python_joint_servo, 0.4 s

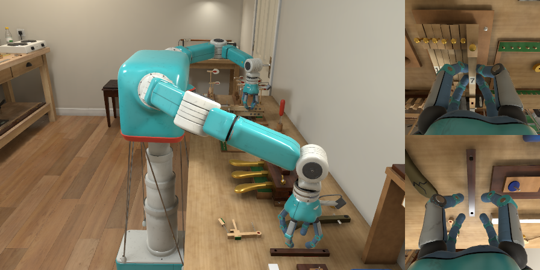R joints 69 86 -89 59 -69 73 -61, 435 -667 909, 0 0 -100, -71 -70 0, 46, tips 0 -30 123, 30 0 123, 0 29 123, -29 0 123. L joints 81 64 -78 109 -87 82 17, 441 251 940, -1 1 -100, 72 -69 -1, 16, tips 0 14 122, 15 0 122, 0 -15 122, -15 0 122. Torso joints 434. Base. Camera 181 -1276 1460, 1 91 -41, 100 0 2
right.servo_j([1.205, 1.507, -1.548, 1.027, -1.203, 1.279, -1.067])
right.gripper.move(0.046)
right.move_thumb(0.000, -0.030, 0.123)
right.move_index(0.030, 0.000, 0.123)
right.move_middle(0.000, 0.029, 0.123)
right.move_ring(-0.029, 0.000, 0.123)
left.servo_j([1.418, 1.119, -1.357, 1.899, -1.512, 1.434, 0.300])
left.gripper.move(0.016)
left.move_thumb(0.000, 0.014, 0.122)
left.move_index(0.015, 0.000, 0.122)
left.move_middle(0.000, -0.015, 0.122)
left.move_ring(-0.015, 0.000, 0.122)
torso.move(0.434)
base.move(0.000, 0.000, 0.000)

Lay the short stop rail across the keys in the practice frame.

left.servo_j([1.396, 1.130, -1.364, 1.935, -1.563, 1.395, 0.324])
left.gripper.move(0.001)
left.move_thumb(0.000, 0.000, 0.114)
left.move_index(-0.007, 0.000, 0.109)
left.move_middle(0.000, 0.005, 0.110)
left.move_ring(0.005, -0.001, 0.110)
